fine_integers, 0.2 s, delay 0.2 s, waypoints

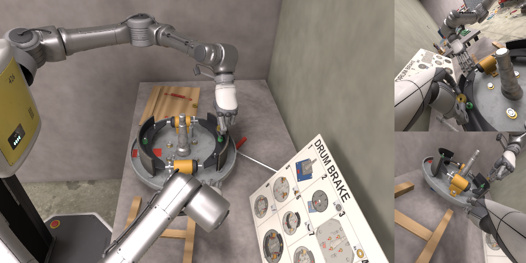R 632 -194 79, 0 1 -100, 17 99 1, 39, tips 31 105 101, 29 155 105, 5 166 110, -19 156 105. L 707 76 176, 0 -1 -100, -7 100 -1, 10, tips 17 -33 122, 18 -70 123, 7 -48 68, -12 -47 60. Base. Camera 584 -663 804, 5 76 -65, 100 -6 0
63222,-19408,7900,2643,31269,166,3895,3051,10490,10077,2916,15459,10490,454,16552,11038,-1941,15608,10542,70687,7567,17639,-1085,31388,-99,986,1681,-3299,12194,1838,-6985,12322,683,-4824,6822,-1157,-4677,5994,0,0,0

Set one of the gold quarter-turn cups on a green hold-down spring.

63221,-19442,7794,2794,31269,99,3677,3074,10498,10094,2916,15498,10473,464,16079,11504,-1914,15564,10615,70687,7567,17239,-1081,31396,-91,0,1666,-3737,12043,1922,-6424,12127,682,-4826,6814,-1160,-4679,5986,-17,2,1
